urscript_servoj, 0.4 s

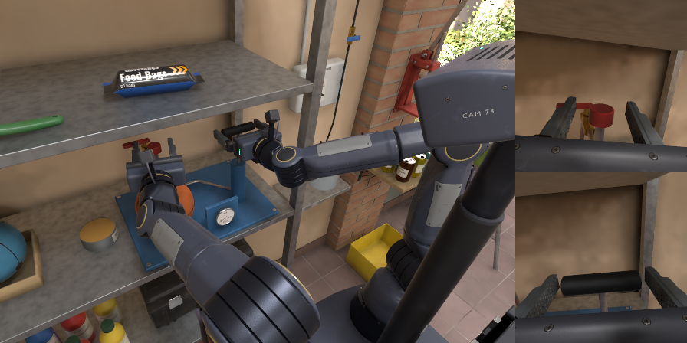R joints -65 22 -17 104 74 -53 111, 519 30 1235, 100 0 -9, 0 -100 0, 110. L joints 29 -9 20 117 125 33 34, 520 250 1251, 96 -27 9, -27 -96 0, 63. Torso joints 473. Camera -113 394 1650, 66 -45 -60, -54 -84 4
servoj([-1.1320, 0.3788, -0.2901, 1.8104, 1.2852, -0.9194, 1.9321]) # right
rq_move(0) # right
servoj([0.5061, -0.1540, 0.3414, 2.0485, 2.1818, 0.5674, 0.5984]) # left
rq_move(109) # left
set_torso([0.473])

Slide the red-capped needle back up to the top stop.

servoj([-1.2464, 0.2831, -0.2294, 1.9332, 1.3583, -1.0769, 1.9103]) # right
servoj([0.5445, -0.3540, 0.2198, 2.1719, 1.9645, 0.6853, 0.8345]) # left
rq_move(0) # left
set_torso([0.472])
